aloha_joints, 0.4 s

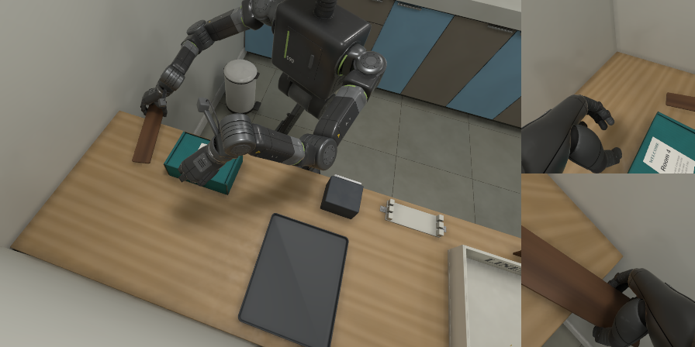R joints 40 49 -44 99 22 -91 81, 509 -375 852, 1 0 -100, 66 -75 1, 48, tips 15 15 124, 24 81 125, 6 74 124, -10 43 56, -22 42 51. L joints 76 13 -28 67 52 -97 32, 615 93 1117, -22 -38 -90, -97 14 18, 36, tips 15 -21 125, 23 -73 125, 6 -72 125, -10 -40 66, -21 -39 60. Torso joints 311. Base. Camera 790 457 1772, -38 -30 -87, -71 70 7
[1.327, 0.232, -0.495, 1.165, 0.903, -1.692, 0.556, 0.38, 0.015, -0.021, 0.125, 0.023, -0.073, 0.125, 0.006, -0.072, 0.125, -0.010, -0.040, 0.066, -0.021, -0.039, 0.060, 0.692, 0.858, -0.763, 1.728, 0.389, -1.590, 1.411, 0.50, 0.015, 0.015, 0.124, 0.024, 0.081, 0.125, 0.006, 0.074, 0.124, -0.010, 0.043, 0.056, -0.022, 0.042, 0.051, 0.311, 0.000, 0.000, 0.000]

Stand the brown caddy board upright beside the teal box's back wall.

[1.327, 0.232, -0.495, 1.165, 0.903, -1.692, 0.556, 0.37, 0.015, -0.021, 0.125, 0.023, -0.073, 0.125, 0.006, -0.072, 0.125, -0.010, -0.040, 0.066, -0.021, -0.039, 0.060, 0.702, 0.863, -0.754, 1.741, 0.399, -1.608, 1.403, 0.27, 0.018, 0.046, 0.118, 0.022, 0.061, 0.123, 0.006, 0.064, 0.122, -0.011, 0.042, 0.056, -0.021, 0.042, 0.051, 0.311, 0.000, 0.000, 0.000]
